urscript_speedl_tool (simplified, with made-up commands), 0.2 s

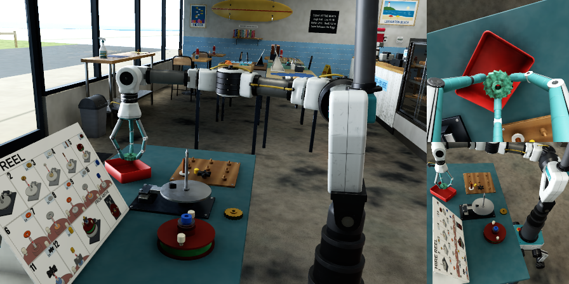R -289 466 1300, 0 100 0, 80 0 60, 49, tips 0 -31 198, 27 16 199, -27 15 199. Base. Camera 540, 1 29 96, 100 -5 0

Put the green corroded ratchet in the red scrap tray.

speedl(in_tool([0.000, 0.003, 0.109, 0.00, 0.00, 0.00]), a=5)
rq_move(205)
set_thumb([0.000, 0.000, 0.000])
set_index([0.000, 0.000, 0.000])
set_middle([0.000, 0.000, 0.000])
set_base([0.000, 0.000, 0.00])
